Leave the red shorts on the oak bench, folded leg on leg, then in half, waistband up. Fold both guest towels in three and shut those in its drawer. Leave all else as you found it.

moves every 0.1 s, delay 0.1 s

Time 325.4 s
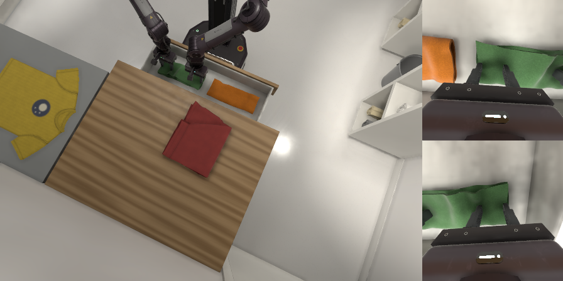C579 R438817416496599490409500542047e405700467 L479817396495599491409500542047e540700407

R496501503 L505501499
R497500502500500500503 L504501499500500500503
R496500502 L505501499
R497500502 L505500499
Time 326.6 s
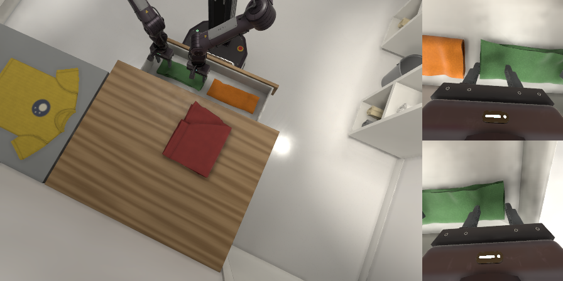C579 R435809417495599490409500542057e401695469 L482809395495599491409500542056e545695406

R500466501 L501466501
R501469501 L501468501
R501475501e499485501 L500475501e502492501
R500482500e500488500 L500482500e497489501
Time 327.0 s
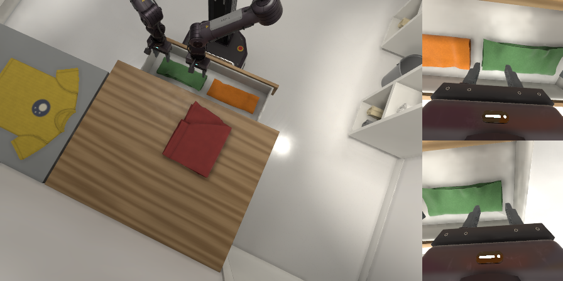C579 R435793417495599490409500542057e398685472 L482793395495599490409500542056e550687405

R500491501 L501491501e495491501
R500497501 Le497498500
L500499501
hold
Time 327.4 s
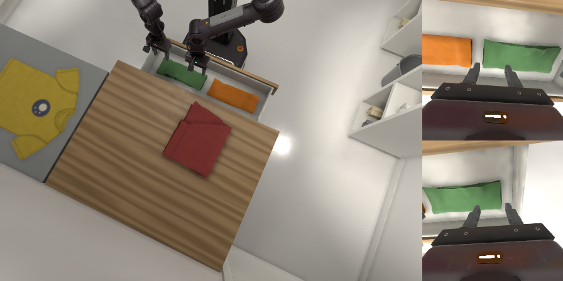C579 R435790416496599490409500542057e398684472 L482790395495599491409500542056e549684405

hold
hold
R500498501 L500498501
R500498500 L500498501
hold
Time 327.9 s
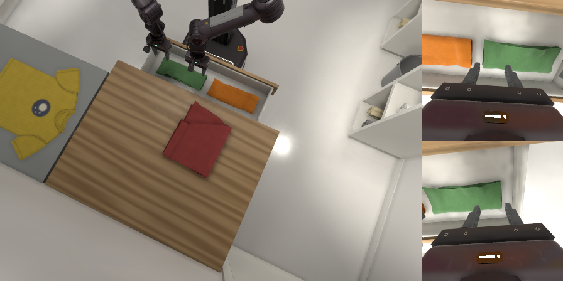C579 R435791417495599491409500542057e398683472 L482791395495599491409500542056e549684405

R500499501
hold
hold
R500494507 L505495508499500500497
R498488515500500500504 L511491517
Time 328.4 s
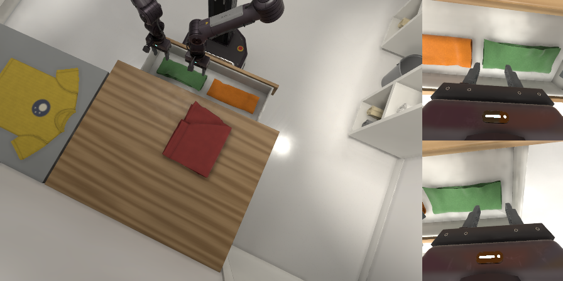C579 R435790417496599491409500542057e397683473 L483790396495599490409500542056e550683405

R497482522499500500500 L517489526499500500500
R496479527499500501507 L522489533498500501492
R496480528499500501500 L525492536497500501500
R495482527 L527497537498500501497
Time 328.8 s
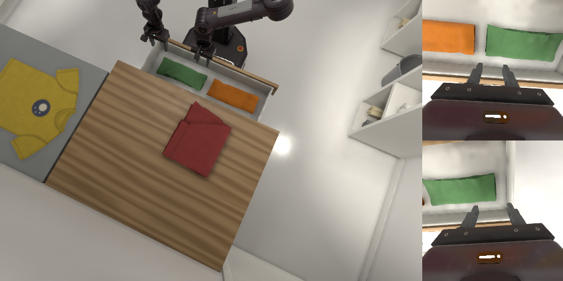C579 R434783426495599489409500542064e392679478 L490786407494599487409500542045e557682406

R495484525499500500500 L529501538498500501500e518501503
R495486524498500501505 L530503539497500501496e516502503
R495487523 L528505537497500501500e512506502
R495488521499500501500 L525507531498500501497
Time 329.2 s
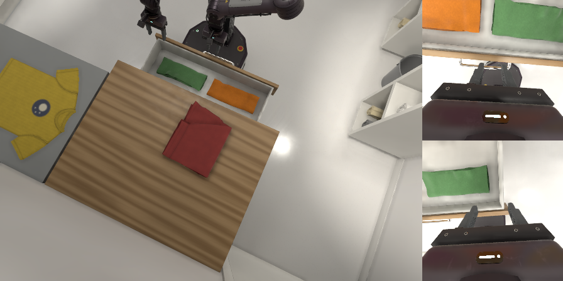C579 R431775438494599486409500542069e385674490 L504787425492598483409500542038e567683407

R496491518 L519511522498500501500e511515502
R497492515499500500504 L514516513497500501500e512523502
R498493513 L511527508497500501500e511528503
R498494512 L509537505498500501495e514534507
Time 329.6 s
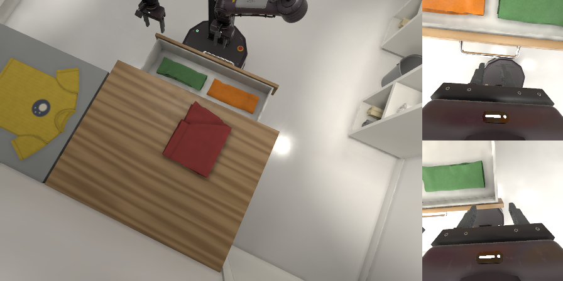C579 R430772445494599485409500542073e381673497 L511795432490597479409500542035e572692408

R498495509500500501500 L507541504498500501500e512533508
R499497507 L506540503e511531510
R500498505 L504532501499500501500e509523509
R500498504 L502523500499500501500e507517507
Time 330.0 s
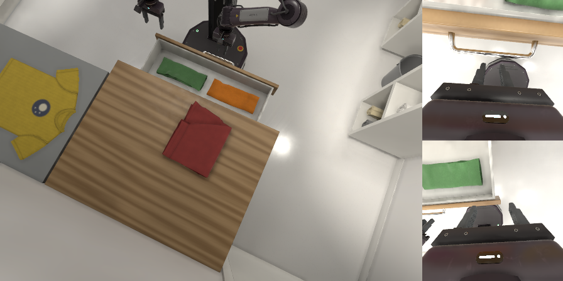C579 R429770448493599485409500542073e381672499 L514811433490597477409500542030e576703411

R500499502499500500500 L500511500e504509504
hold
hold
hold
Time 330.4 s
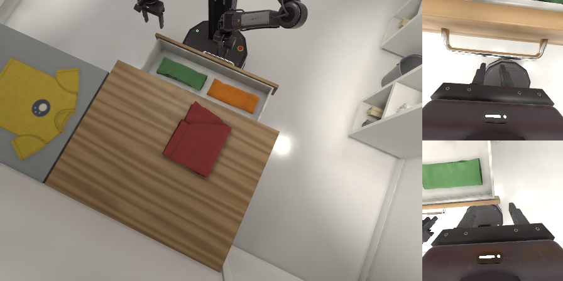C579 R429770448493598484409500542073e380673500 L514815433489597477409500542030e578708413

hold
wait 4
L498500495499500500500
L495500489
R501500501 L491500482498500501500
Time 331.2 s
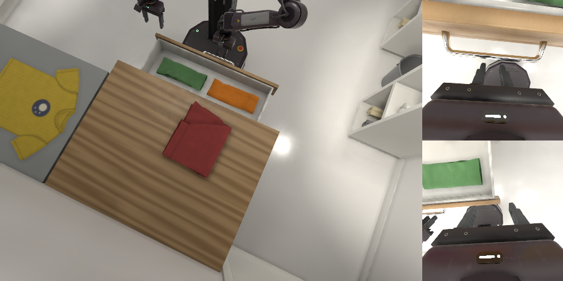C579 R429770448493598484409500542073e380673500 L513815431489596476409500542030e578708413

L489500477
L488500474498500501500
L486499471496500502500
L487499471
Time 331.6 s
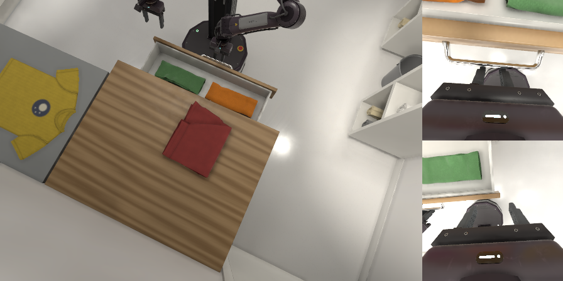C579 R429770449493598484409500542073e380673500 L508815422488596474409500542030e576707412

L487499472497500501500
L487499472497500501500e491497496
L487498473497500501500e489495495
L487498472497500502500
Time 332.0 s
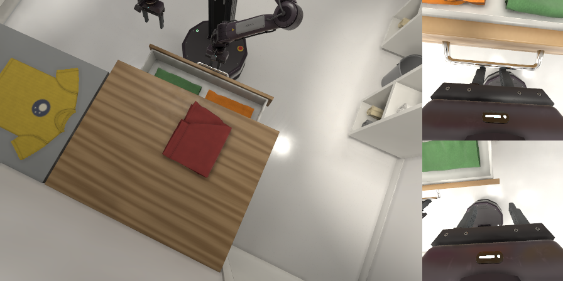C579 R429770448493598484409500542073e380673500 L503816410486595471409500542030e573706411

L487498472
L488498472497500501500
L488498473497500501500
R500499501 L488498473497500501500
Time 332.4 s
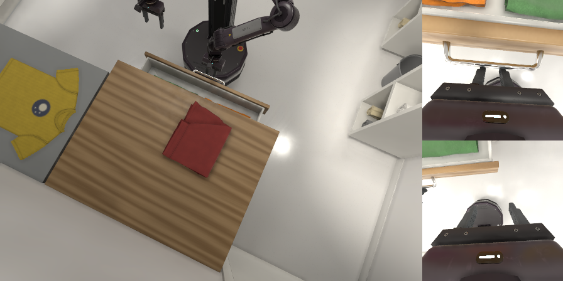C579 R429770448493598484409500542073e380673500 L497816399485593468409500542030e570705410

L487498472497500501500
L487498472
L487498473498500501500
L488498473497500502500
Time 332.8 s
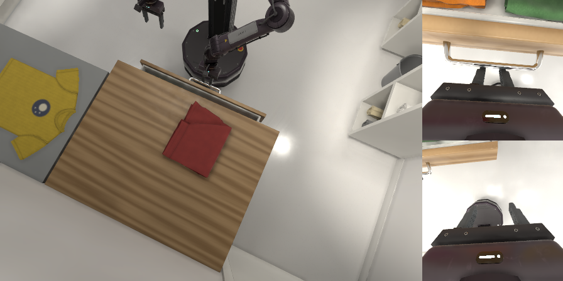C579 R429770449493598484409500542073e380672500 L492816387484593466409500542030e565705409

L488498474
L489498476498500501500
L490498479e486499498
L493497484498500500500
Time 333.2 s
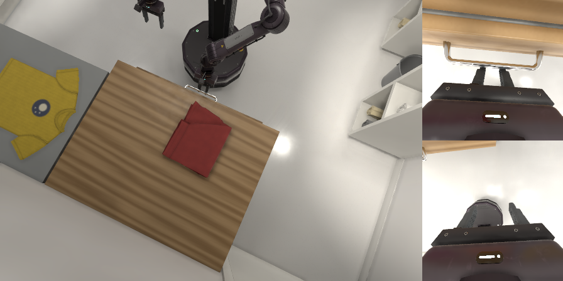C579 R429770448493598484409500542073e380672500 L487816376483591463409500542030e561706408

L495497489
L497497494
hold
hold
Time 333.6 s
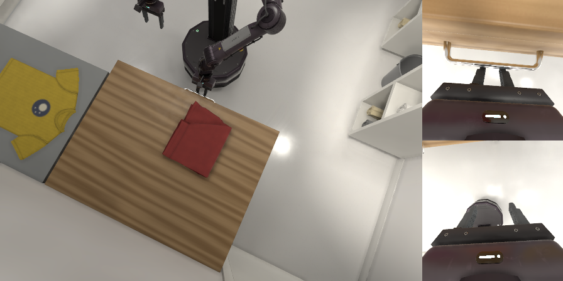C579 R429770448493598484409500542073e380672500 L485816372483591463409500542030e557706408

L499498498
L499498497
L498498496
L499498496
L499498497
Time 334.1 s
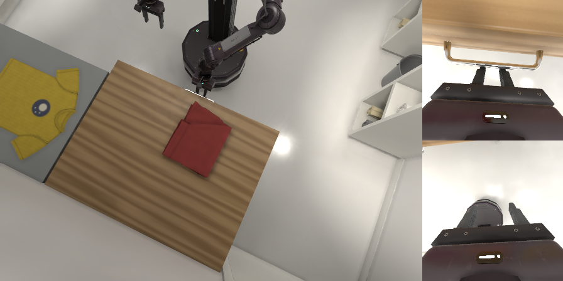C579 R429770448493598484409500542073e380672500 L485816371483591462409500542030e557706408

hold
L499498498499500501500
hold
hold
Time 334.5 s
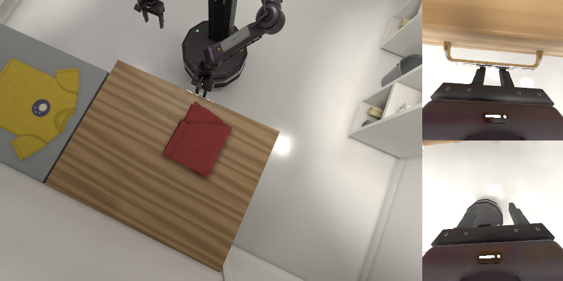C579 R429770449493598484409500542073e380672500 L484816371482591462409500542030e557706408

L504495507500500500505
L508491517501500499516
L513486529503501498500
L516480534504500498526
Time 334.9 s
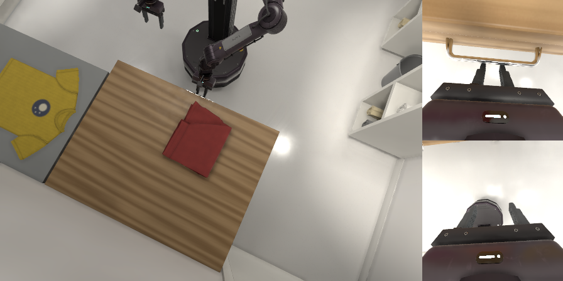C579 R429770448493598484409500542073e380672500 L486813375483592464409500542030e561704407

L516475535505500498500
L515472533506500497518e514485500
L513468530507500497500e510482500
L512465529507500497506e509482501
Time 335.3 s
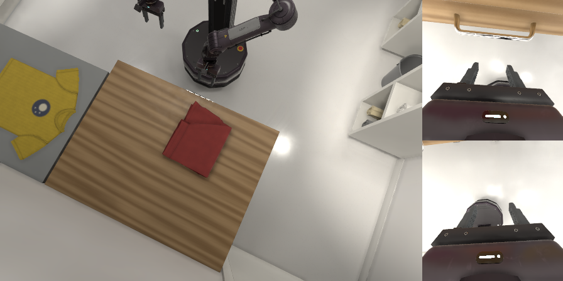C579 R429770449493598484409500542073e380673500 L493802390486595471409500542065e569697408

L512465529506500497500e510483501
L512465529505500497505
L512464528505500497500
L511465526505500497503
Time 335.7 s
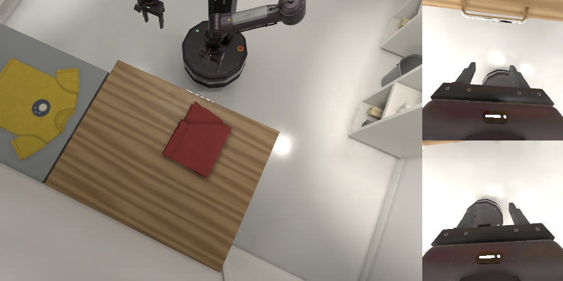C579 R429770448493598484409500542073e380672500 L497788400489597477409499542076e573691409

L510468523504500498500e503482501
L508472520503500498500e500476501
L507478516e498476501
L505484511502500499500e498479502
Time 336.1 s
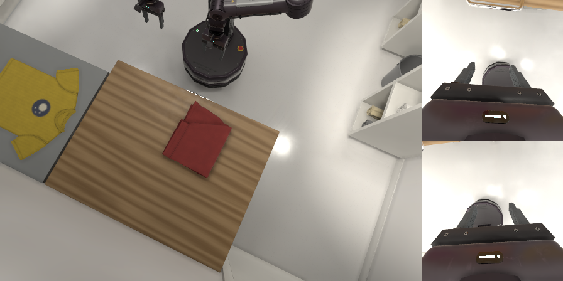C579 R429770448493598484409500542073e380672500 L501774410492598483409500542079e576683410

L503492506e499488502
hold
hold
hold
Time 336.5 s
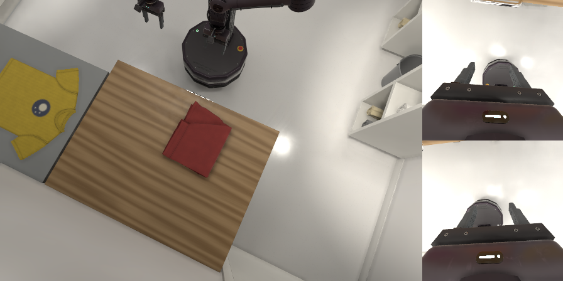C579 R429770449493598484409500542073e380673500 L503770413492598484409500542079e576677410

hold
hold
hold
hold
